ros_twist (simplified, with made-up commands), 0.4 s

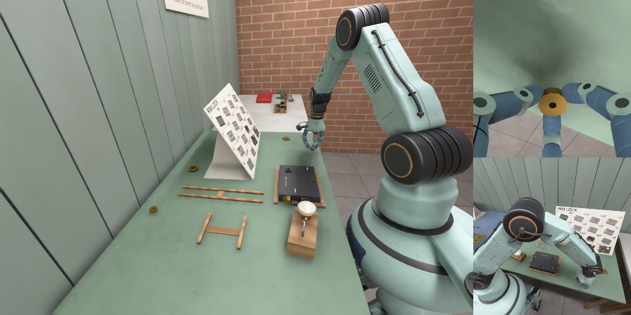R 136 -495 36, 1 -1 -100, 0 -100 1, 20, tips 0 -18 146, 16 9 146, -15 9 146. Base. Camera 290 495 524, 20 -85 -49, -98 -20 -6

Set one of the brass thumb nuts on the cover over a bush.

twist: {linear: {x: 0.009, y: 0.031, z: 0.075}, angular: {x: 0.01, y: 0.00, z: 0.29}}
gripper: {position: 0.005}
thumb: {thumb_x: 0.000, thumb_y: 0.000, thumb_z: 0.000}
index: {index_x: 0.000, index_y: 0.000, index_z: 0.000}
middle: {middle_x: 0.000, middle_y: 0.000, middle_z: 0.000}
cmd_vel: {linear: {x: 0.000, y: 0.000}, angular: {z: 0.000}}
